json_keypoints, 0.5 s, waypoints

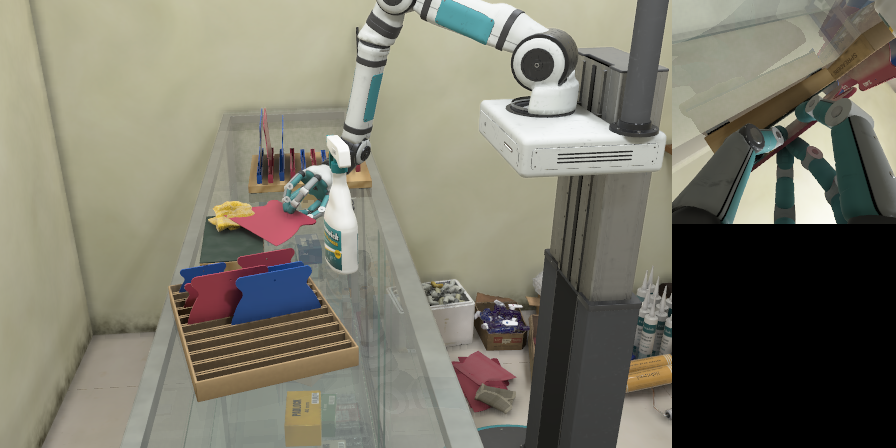R 610 -90 64, 66 64 -40, 32 24 92, 3, tips 0 -8 147, 33 -13 148, 6 8 144, -5 9 145, -31 -6 148. Base. Camera 590 1444 696, -5 -92 -40, -100 7 -2
{"arm": {"points": [531.0, -166.9, 111.6, 606.1, -92.7, 53.4, 613.3, -87.2, 74.2], "thumb": [0.0, -7.7, 146.7], "index": [32.7, -13.3, 147.8], "middle": [5.9, 7.6, 144.2], "ring": [-5.3, 9.4, 144.8], "little": [-31.0, -5.9, 147.7]}, "base": [0.0, 0.0, 0.000]}

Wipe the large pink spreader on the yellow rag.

{"arm": {"points": [562.1, -181.6, 111.2, 656.4, -134.0, 53.5, 663.6, -130.5, 71.8], "thumb": [0.0, -3.7, 143.2], "index": [31.6, -3.3, 146.7], "middle": [-3.2, -2.8, 135.4], "ring": [4.0, -2.9, 135.4], "little": [-20.0, -13.0, 144.0]}, "base": [0.0, 0.1, 0.000]}
